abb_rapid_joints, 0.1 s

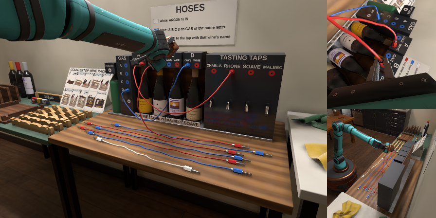R joints 5 11 90 65 37 -20, 943 46 318, 78 48 -41, -1 65 76, 15. Camera 99 -403 427, 86 41 -32, 42 -91 -3
MoveAbsJ [5.0,11.3,89.8,65.2,37.1,-20.5], vmax, fine, tool0;
g_MoveTo 14.5;

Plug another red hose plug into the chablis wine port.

MoveAbsJ [4.8,12.0,89.2,65.3,35.9,-19.7], vmax, fine, tool0;
g_MoveTo 0.0;
